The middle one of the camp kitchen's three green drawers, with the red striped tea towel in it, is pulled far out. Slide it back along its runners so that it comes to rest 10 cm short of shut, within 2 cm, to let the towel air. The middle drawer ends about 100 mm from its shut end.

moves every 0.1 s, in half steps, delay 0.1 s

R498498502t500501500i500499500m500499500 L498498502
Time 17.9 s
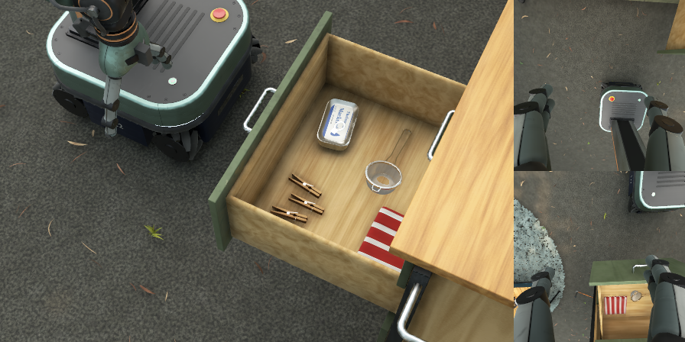C560 R442740422500600500546500589126t500425646i512574647m488574647e368669449 L537740573500600500454500411126t500575645i512426647m488426647e471707608

R507500503497500494500t500509500i500491500m500491500
R517504505494500487500t500512500i500488500m500488500
R525508506488500480500t500511499i500489499m500489499 L500500502
R534512506485500474500t500508499i500490499m500490499
R539514505483500472500t500506500i500489500m500489500
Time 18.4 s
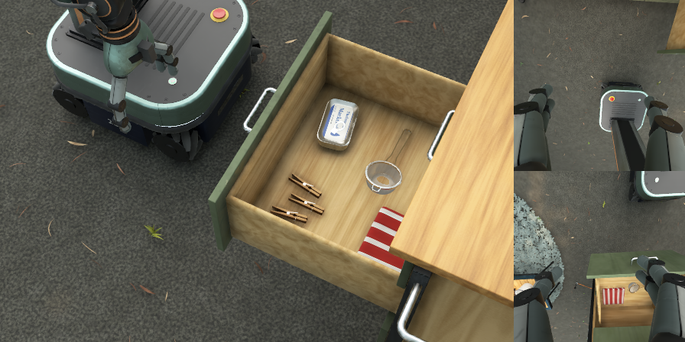C560 R445741423508600496546500589108t500437646i512562647m488562647e366668450 L537740573500600500454500411126t500575645i512426647m488426647e471707608

R542516507483500470500t500506500i500488500m500488500
R542516507484500468500t500506500i500488500m500488500
R542516507484500468500t500507500i500488500m500488500
R540516507483500470500t500508500i500488500m500488500 L498498502
R540516507483500470500t500509500i500488500m500488500
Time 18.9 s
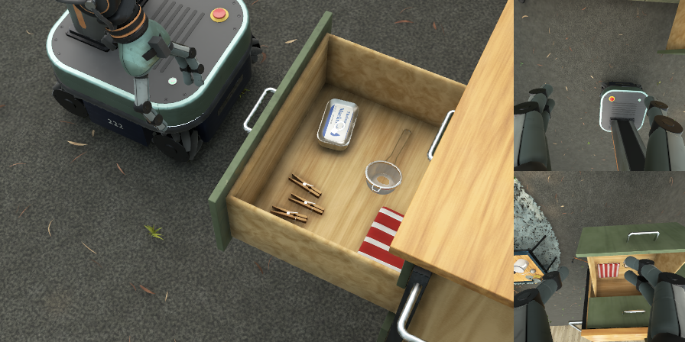C560 R458746424537591481546500589078t500448646i512543647m488543647e363674456 L537740573500600500454500411126t500575645i512426647m488426647e471707608

R542516507482500468500t500509500i500488500m500488500
R541516505482500468500t500509500i500488500m500488500
R538516506485500472500t500509500i500488500m500488500
R530512507488500478500t500511500i500488500m500488500
R519506505491500485500t500512500i500488500m500488500
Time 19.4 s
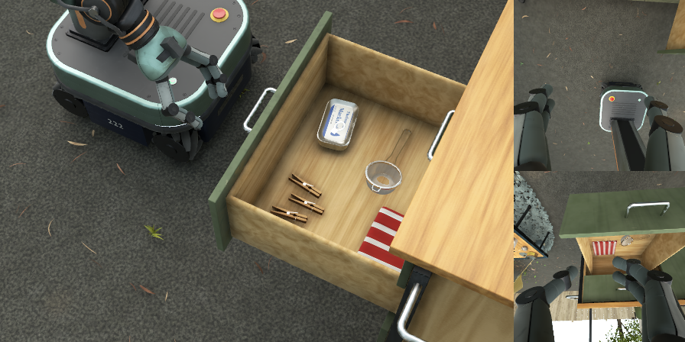C560 R470751425559574469546500589046t500461646i512525647m488525647e363686469 L537740573500600500454500411126t500575645i512426647m488426647e471707608

R507502503t500512500i500495500m500495500
Rt500512500i500495500m500495500
Rt500513500
Rt500503499i500496499m500496499
Rt500512495i500488496m500488496
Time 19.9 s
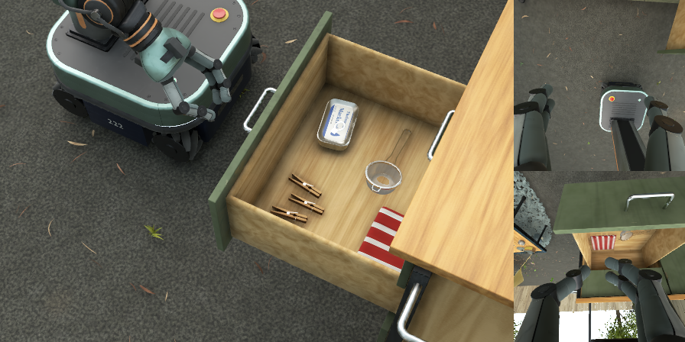C560 R471751425563571467546500589018t500480646i512516647m488516647e364689473 L537740573500600500454500411126t500575645i512426647m488426647e471707608

Rt500504499i500497499m500497499
R498496502t500513496i500492497m500492497
Rt500498502i500506502m500506502
R500496502t500502500i500499500m500499500
Rt500495503i500506502m500506502
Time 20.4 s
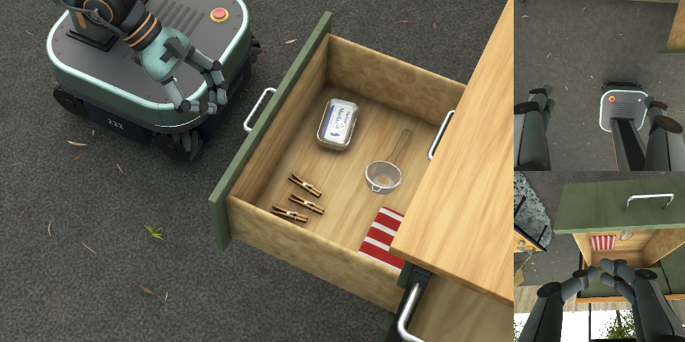C560 R471751425563571467546500589005t500488643i512510645m488510645e363689473 L537740573500600500454500411126t500575645i512426647m488426647e471707608

hold
R498498502
R498504502e500508500 L498506502e500508500
R498518502e500520500 L498520502e500520500
R498530500e500534500 L500532502e502534500
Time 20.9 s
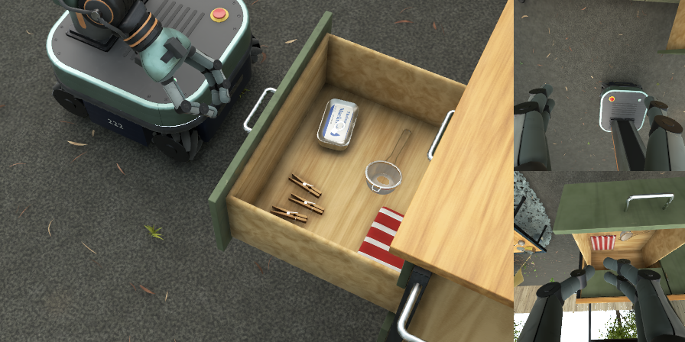C560 R471752425563571467546500589012t500485645i512514646m488514646e364689473 L537741573500600500454500411126t500575645i512426647m488426647e471708608

R500542500e502542502 L500542502e500540500
R500552502e505550507 L500552500e498544502
R500550502e503548506 L498550500e496544501
R498542502e500544502 L498544502e498544500
R498538502e500542500 L498540502e500542500
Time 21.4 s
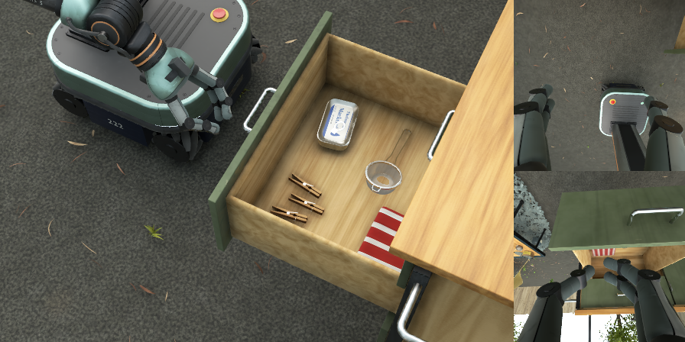C560 R471765425563571467546500589012t500485645i512514646m488514646e364701474 L537754573500600500454500411126t500575645i512426647m488426647e470718608

R498538502e500540500 L500538502e500540500
R500536500e500540498 L500536502e502540500
R500536500e500540498 L500538502e502542500
R500538502e500542500 L500540500e500542500
R498540502e500542500 L498540500e500542500
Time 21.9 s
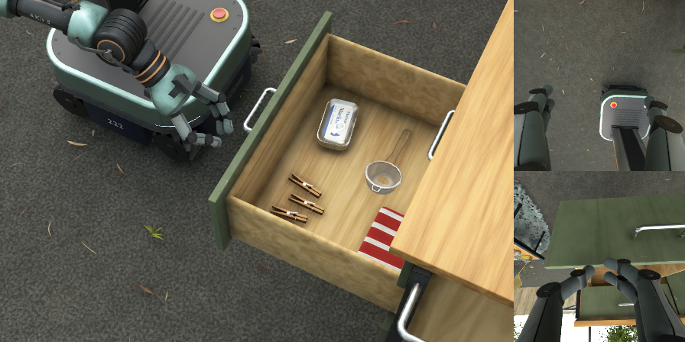C560 R471776425563571467546500589012t500485645i512514646m488514646e364712474 L537765573500600500454500411126t500575645i512426647m488426647e470729608

R498538502e500540500 L498538502e500540500
R498538502e500540500 L498538502e500540500
R500538502e500542500 L500540502e500542500
R500532500e497538494 L500534500e502542500
R500522500e496530490 L500522500e504536497
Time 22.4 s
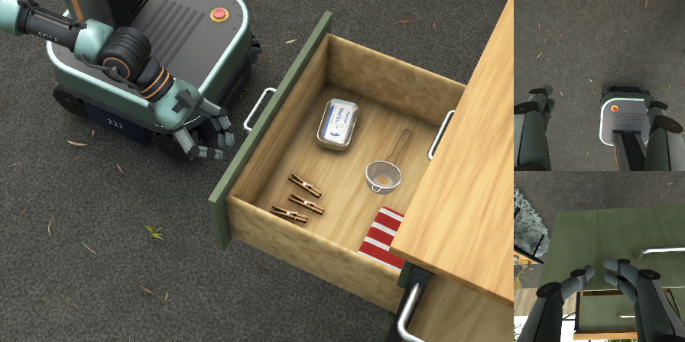C560 R471787425563571467546500589012t500485645i512514646m488514646e364723474 L537776573500600500454500411126t500575645i512426647m488426647e470740608

L498508502
hold
R498498502 L498500502
hold
hold
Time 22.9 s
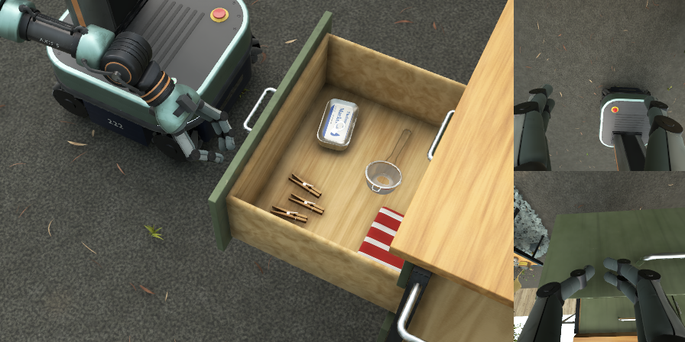C560 R471789425563571467546500589012t500485645i512514646m488514646e363727473 L537778573500600500454500411126t500575645i512426647m488426647e471745608

R511498496
R523498490
R526498487
R528498487
R537498481
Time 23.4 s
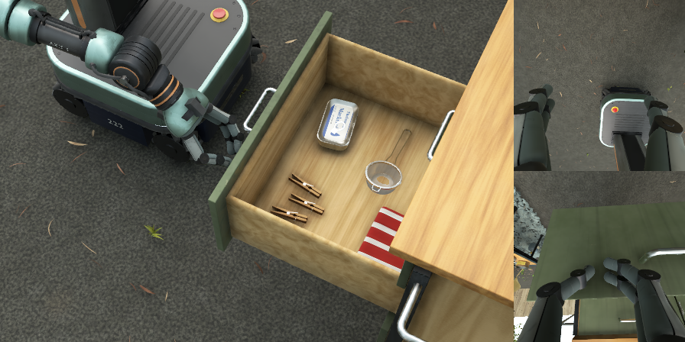C560 R475789423563571467546500589012t500485645i512514646m488514646e368729473 L537778573500600500454500411126t500575645i512426647m488426647e471745608

R552496473m500501501
R569496464
R582496458
R588496455
R590496454m500502501
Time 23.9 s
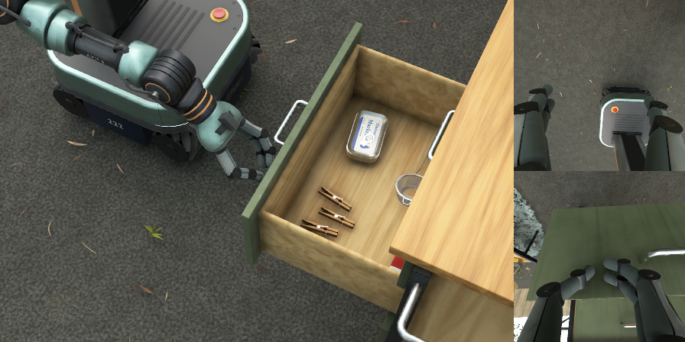C560 R491789415562571467546500589012t500485645i512514646m488513646e385736474 L537778573500600500454500411126t500575645i512426647m488426647e471745608

R588496455m500502502
R588496455m500503502
R588496455
R586496457
R576496461500500500500m500504502
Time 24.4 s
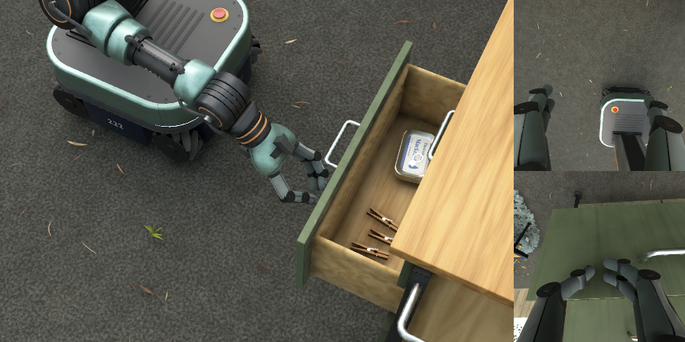C560 R514789403562571467546500589012t500485645i512514646m488513646e413736471 L537778573500600500454500411126t500575645i512426647m488426647e470745608

R565496467m500505502
R551496477
R538496483m500506502
R527496489
R517496493
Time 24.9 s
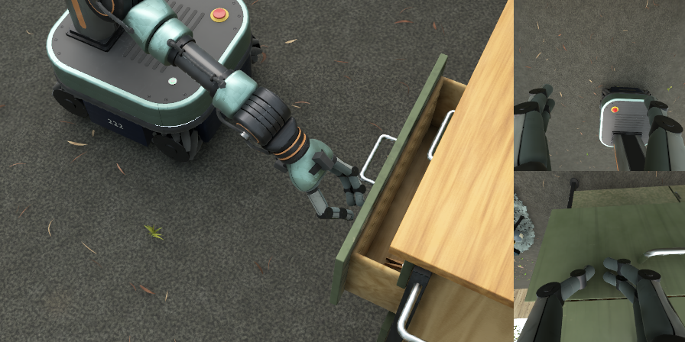C560 R528789396562571468546500589012t500485645i512514646m488513646e434726466 L537778573500600500454500411126t500575645i512426647m488426647e470745608

Rm500506502
R504496499m500506502
Rm500506502
hold
R496496503t500496500i500505500m500510501
R480490512t500487500i500513501m500521501
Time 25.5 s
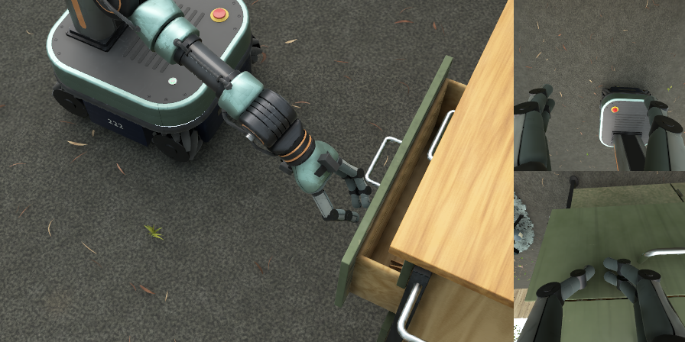C560 R529789395562571467546500589012t500485645i512514646m488514647e437723465 L537778573500600500454500411126t500575645i512426647m488426647e470745608

R455482522t500480500i500520500m500530499
R436478529t500475500i500525500m500524498
R431474534t500474500i500527500m500521499
R431474536t500473500i500528500m500520500
R435476535t500473499i500527499m500520500
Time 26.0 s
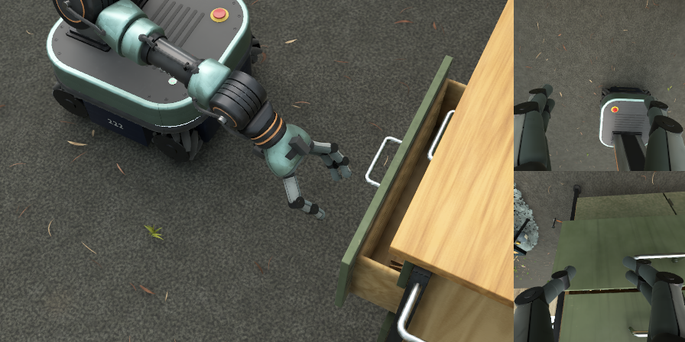C560 R516784402562571467547500589077t500453646i512546647m488549647e420733469 L537778573500600500454500411126t500575645i512426647m488426647e470745608

R445480532t500477499i500524499m500521499
R457482523t500484499m500515499
R476490512t500493500
R491496506
hold
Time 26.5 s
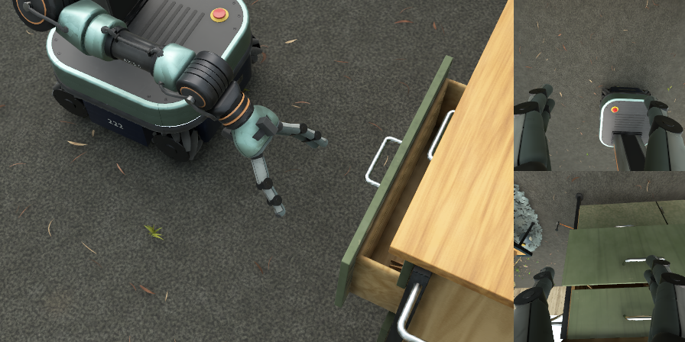C560 R505780408562571467546500589126t500425645i512574646m488574646e402736470 L537778573500600500454500411126t500575645i512426647m488426647e470745608

hold
hold
hold
hold
hold
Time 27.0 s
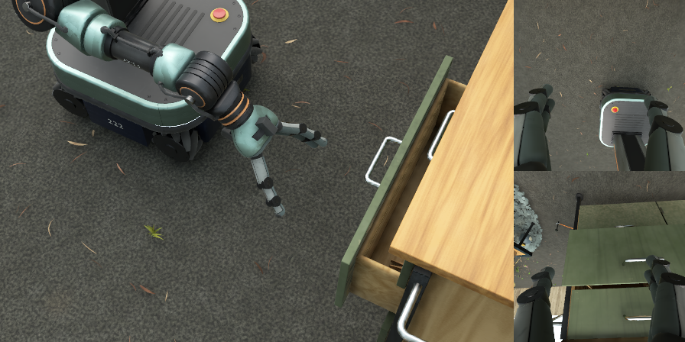C560 R505780408562571467546500589126t500425646i512574646m488574646e402736470 L537778573500600500454500411126t500575645i512426647m488426647e470745608

hold
hold
hold
hold
hold
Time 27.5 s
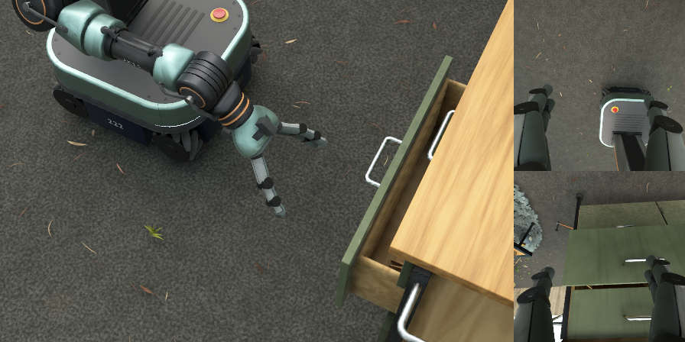C560 R505780408562571467546500589126t500425646i512574646m488574646e402736470 L537778573500600500454500411126t500575645i512426647m488426647e470745608

done
